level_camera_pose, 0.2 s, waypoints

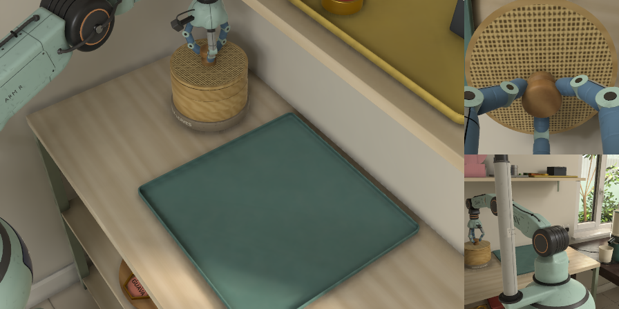R -57 943 1227, -1 100 0, -21 0 98, 34, tips 0 -25 145, 22 12 146, -22 13 146. Base. Camera 1122, 0 73 68, 100 0 0
R486736557499600500479500598034t500500500i500500500m500500500 B500500500

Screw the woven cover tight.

R486736557499600500525500597019t500531482i463479471m539478470
